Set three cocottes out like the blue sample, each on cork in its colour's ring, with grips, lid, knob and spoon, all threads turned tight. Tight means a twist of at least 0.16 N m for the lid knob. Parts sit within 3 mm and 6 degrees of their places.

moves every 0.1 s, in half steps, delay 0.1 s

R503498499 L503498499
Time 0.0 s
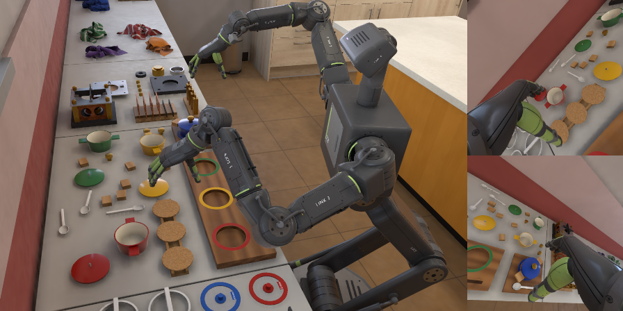C534 R482653609499600500400499501096t515488623i521606624m504606625r487607622l472604602e579603634 L466673477500600500600500499096t515512623i521394624m504394625r487393622l472396602e529669427

R503492499 L503494499
R503482499e498484499 L503482499e500484500
R502466496e498466499 L501466498e500468500
R502452496e498456499 L501452498e500456500
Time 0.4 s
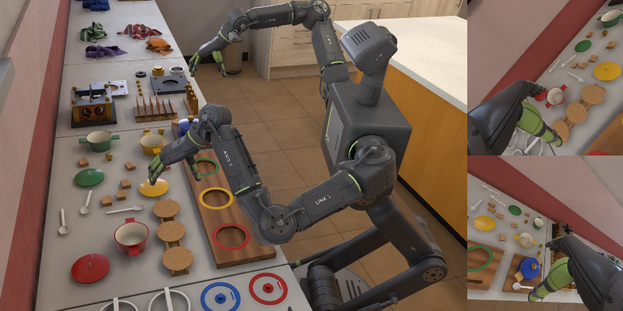C534 R482649609499600500400499501096t515488623i521606624m504606625r487607622l472604602e579599634 L466669477500600500600500499096t515512623i521394624m504394625r487393622l472396602e528665427

R503444499e499454497 L503446497e497452501
R503450499e499458497 L503452497e499456502
R503458499e498460499 L503458499e499460502
R503460499e498460499 L503460499e499462502
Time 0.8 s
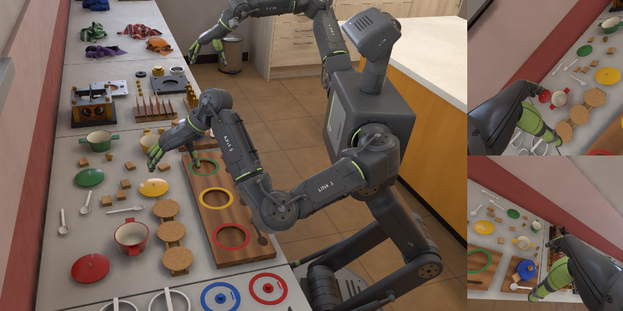C534 R482639609500600500400500501096t515488623i521606624m504606625r487607622l472604602e579590634 L466659477500600500600500499096t515512623i521394624m504394625r487393622l472396602e528655427

R503458499e498460499 L501458498e500460500
R503458497e498460499 L501458498e500460500
R503460497e497462501 L503460499e500462500
R501460498e496460500 L503462499e500464500
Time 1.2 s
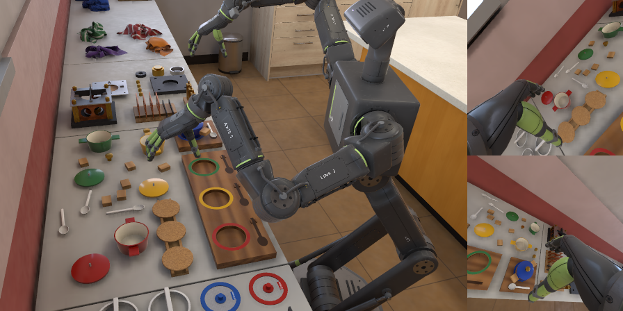C534 R482631609500600500400500501096t515488623i521606624m504606625r487607622l472604602e579583634 L466651477500600500600500499096t515512623i521394624m504394625r487393622l472396602e528648427

R501466498e496460500 L503468499e503466499
R503480499e497474501 L503482497e503478497
L503494497
hold
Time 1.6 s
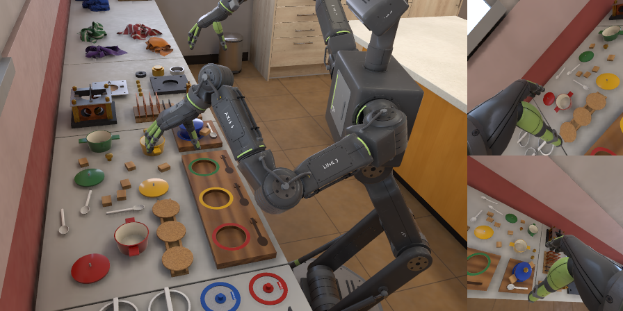C534 R482626609500600500400500501096t515488623i521606624m504606625r487607622l472604602e579575635 L466646477500600500600500499096t515512623i521394624m504394625r487393622l472396602e529641426

hold
hold
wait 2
Li501500500r500511501l500502501
Li502500500m501500500r500542494l502524507
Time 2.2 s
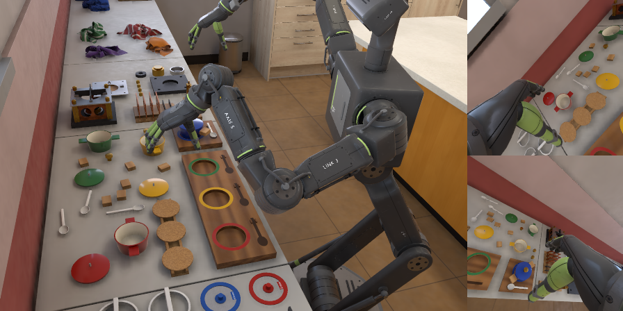C534 R482626609500600500400500501096t515488623i521606624m504606625r487607622l472604602e579576634 L466646477500600500600500499096t515512623i521394624m504394625r487393622l472396602e529642426

Li502500500m502500500r502563467l506554496
Lr503549448l507560468
Lr502521458l505536455
Ll501510466
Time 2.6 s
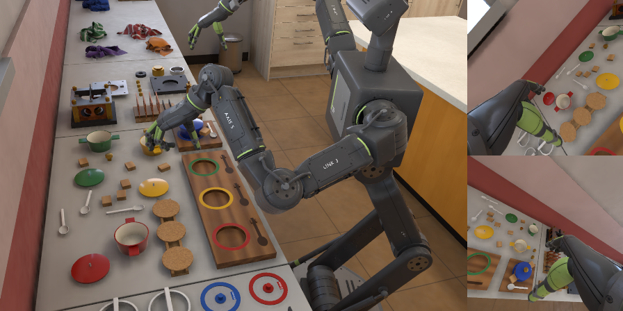C534 R482626609500600500400500501096t515488623i521606624m504606625r487607622l472604602e579576634 L466646477500600500600500499096t515512623i523394624m506394625r490460579l478460585e529641426

Ll500499485
Lr500500498
Lr500500498l500499497
R503496497496502500500 Lr500500498
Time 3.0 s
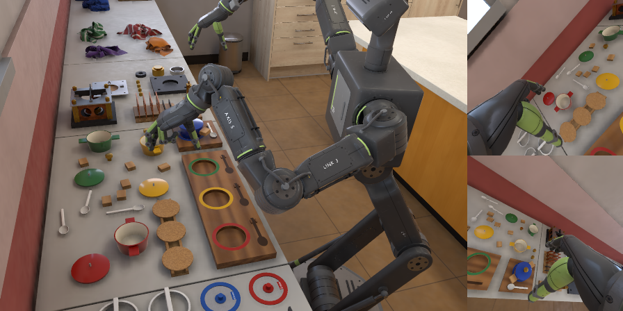C534 R482626609500600500400500501096t515488623i521606624m504606625r487607622l472604602e579576634 L466646477500600500600500499096t515512623i523394624m506394625r490461569l478461561e529641426

R505494493488508503500 Lr500500498
R506492492481512504500e509502504 Ll501500500
R507490490473516506500e514500504 Lr500499499
R506486487464522506500e517502505 Lr500499499
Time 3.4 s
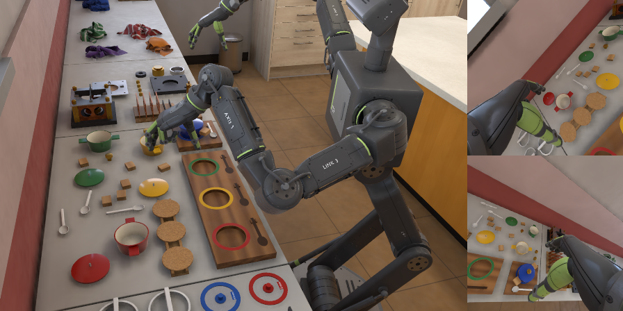C534 R483625607497599489400498507096t515488623i521606624m504606625r487607622l472604602e582576636 L466646477500600500600500499096t515512623i523394624m506394625r490461567l479461560e529641426

R506482485456526505500e520506509
R505476483449530506500e523510512
R505470483440534506500e528512515
R504464486432538505500e530516516
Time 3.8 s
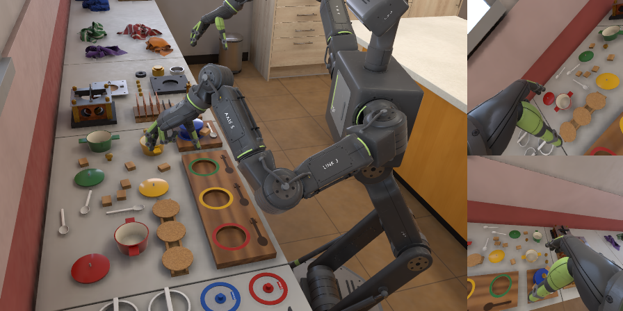C534 R483621603487589457404500528096t515488623i521606624m504606625r487607622l472604602e588578638 L466646477500600500600500499096t515512623i523394624m506394625r490460567l479461560e529641426

R504458491424540504500e532520516
R504452495416542502500e534522517
R502448501408544501500e533526519
R500446509400544497500e533530519
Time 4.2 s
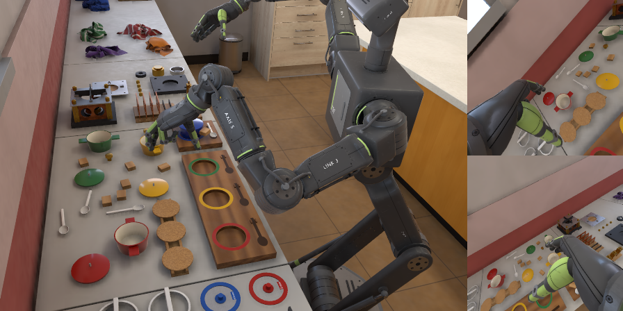C534 R483610600466550420417523550096t515488623i521606624m504606625r487607622l472604602e596583642 L466646477500600500600500499096t515512623i523394624m506394625r490460567l479461560e529641426

R501444522393544494500
R502446534386542491500
R503454543382540489500
R501466551377538487500
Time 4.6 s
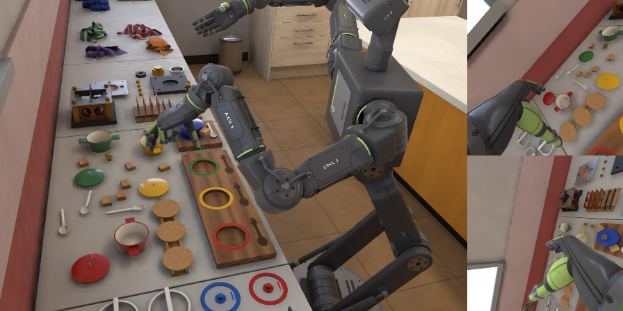C534 R481597605442491419433561541096t515488623i521606624m504606625r487607622l472604602e601589646 L466646477500600500600500499096t515512623i523394624m506394625r490460567l479461560e529642427

R504480556373534485500
R505496559371530485500
R503514558368528483500
R501534551367524480500
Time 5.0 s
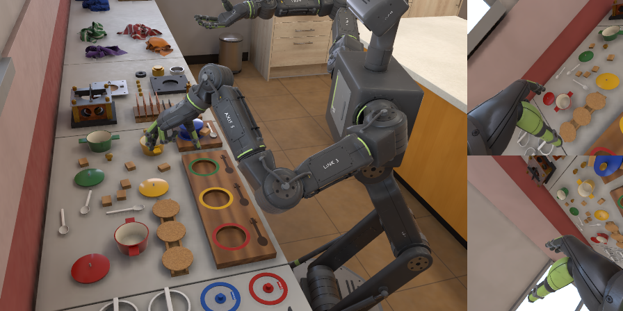C534 R481592622421441482446580474096t515488623i521606624m504606625r487607622l472604602e606602650 L466646477500600500600500499096t515512623i523394624m506394625r490460567l479461560e529641427

R503552538369522479500e498552514
R503566523372520478500e495542511
R506576507373518476500e490540509
R506586492378518474500e485542509
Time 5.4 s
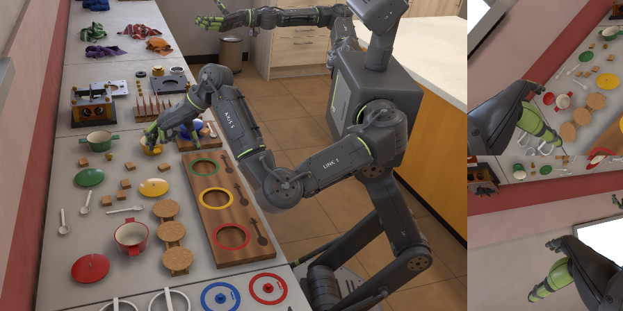C534 R480606633415470544448534422096t515488623i521606624m504606625r487607622l472604602e605612653 L466646477500600500600500499096t515512623i523394624m506394625r490460567l479461560e529641426

R509592480386520471500e482538507
R514600469392522467500e480534506
R521606463399524462500e481528504
R529608458409528460500e479524504
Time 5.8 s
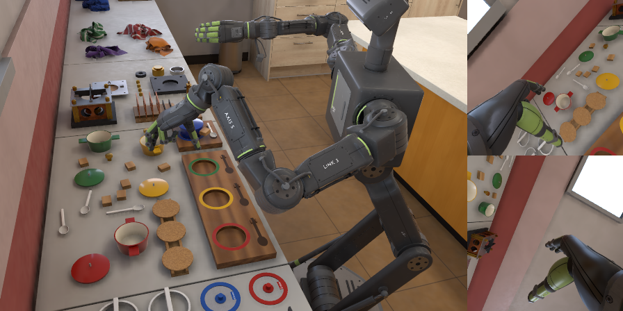C534 R482626630422528556438483423096t515488623i521606624m504606625r487607622l472604602e603618654 L466646477500600500600500499096t515512623i523394624m506394625r490460567l479461560e529641426

R539610456418532457500e479520502
R546600455429532458500e481514503
R549590454438532457500e481512503
R551576455448530459500e479512502
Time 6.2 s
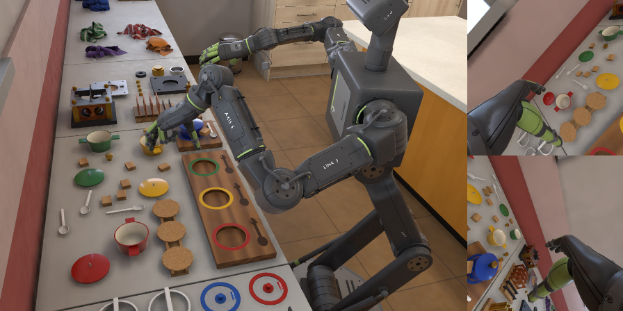C534 R492655619455583532413468462096t515488623i521606624m504606625r487607622l472604602e598622654 L466646477500600500600500499096t515512623i523394624m506394625r490460567l479461560e529641427

R552566457458528462500e482510501
R549554463465526465500e483508499
R545542467472524470500e485506500
R538532473481520474500e487508501
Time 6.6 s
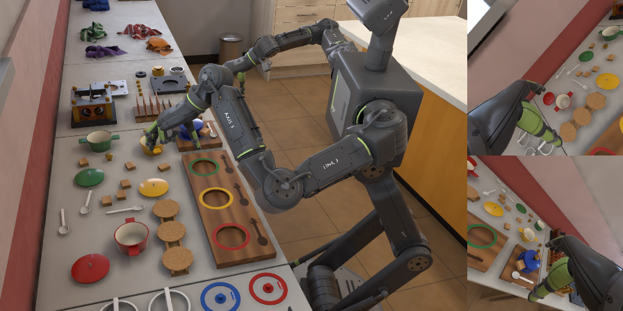C534 R504670609485598510402486489096t515488623i521606624m504606625r487607622l472604602e595624654 L466646477500600500600500499096t515512623i523394624m506394625r490460567l479461560e529642427

R531524479485514480500
R523516484489510486500
R515508491495506491500
hold
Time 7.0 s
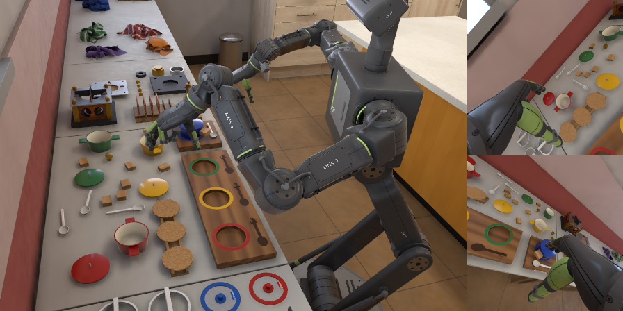C534 R509675605498600501400498500096t515488623i521606624m504606625r487607622l472604602e594625654 L466646477500600500600500499096t515512623i523394624m506394625r490460567l479461560e528642427

R503498497
R503496499500500500500
hold
hold
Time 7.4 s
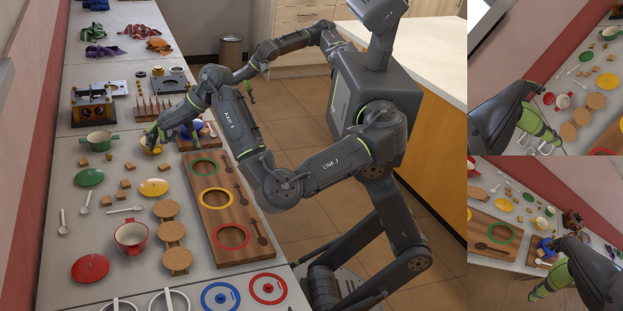C534 R510676605500600500400500501096t515488623i521606624m504606625r487607622l472604602e594625654 L466646477500600500600500499096t515512623i523394624m506394625r490460567l479461560e528642427

R501498498 L501500498
L498502504499504502500e502498496
L495508511498508504500e501488494
L493516516496510505500e502484490
L492526523496512505500e504480486
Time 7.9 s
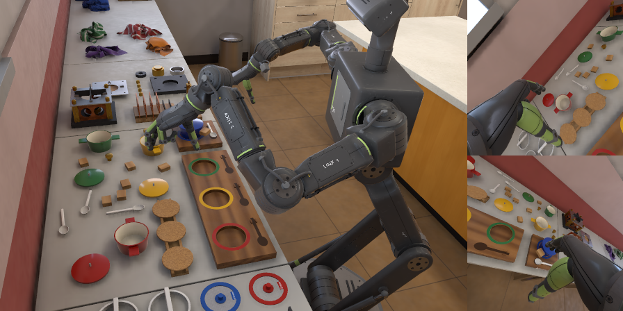C534 R510676605500600500400500501096t515488623i521606624m504606625r487607622l472604602e594625654 L465647479499600499600501496096t515512623i523394624m506394625r490460567l479461560e529640426

L492534523496514505500e505474483
L493542521496516505500e506470481
L494550515499516502500e510472478
L499558508500514500500e512474477
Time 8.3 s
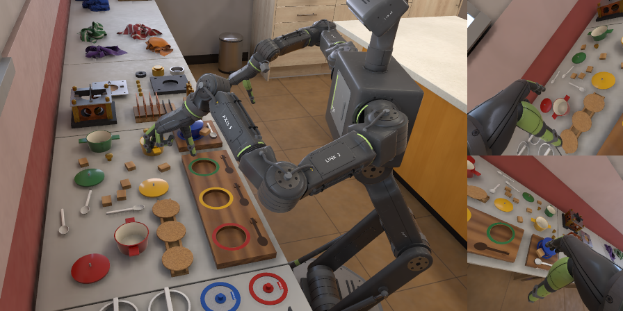C534 R510676605500600500400500501096t515488623i521606624m504606625r487607622l472604602e594625654 L462656484495600495599504484096t515512623i523394624m506394625r490460566l479461560e530634421

L501560498503512499500e516474474
L506562492503510497500e515474476
L506558485504508495500e513478480
L507550484504506495500e512482483
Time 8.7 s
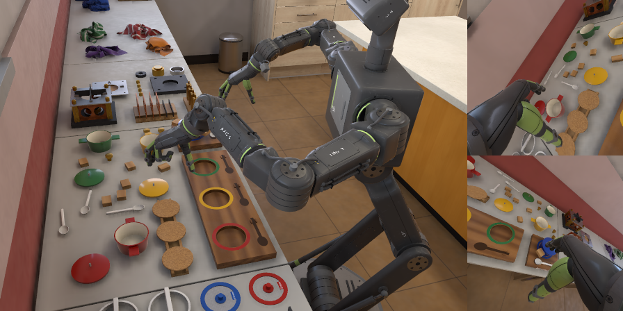C534 R510676605500600500400500501096t515488623i521606624m504606625r487607622l472604602e594624654 L462668484496600497597503476096t515512623i523394624m506394625r490460566l479461560e533629417

L507540484504504495500e511484485
L507530484e507486490
L507518490503500499500e505492493
L504506495
